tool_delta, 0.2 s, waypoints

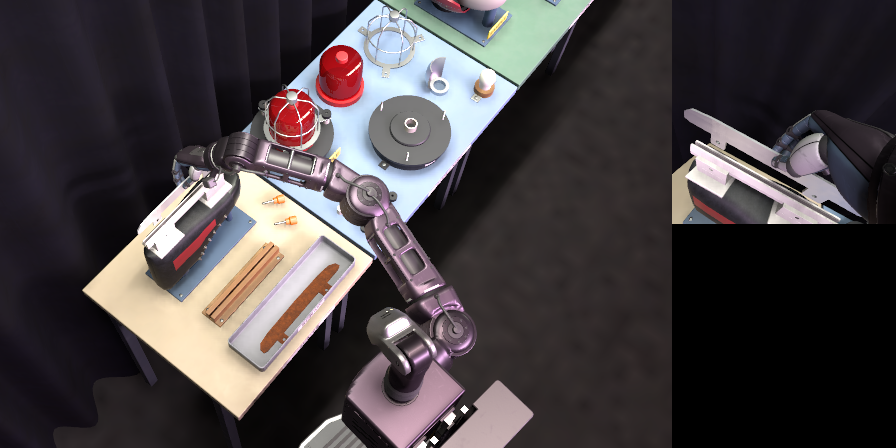R -260 1585 897, -28 93 -22, -78 -10 61, 0, tips 13 34 104, 20 45 105, 6 45 106, -8 35 47, -18 35 43. Base. Camera 1922, 4 89 45, 100 -4 0

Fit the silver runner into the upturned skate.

R500500499500500500501t501513495i498494498m498494496r500500500l500500500 B500500500
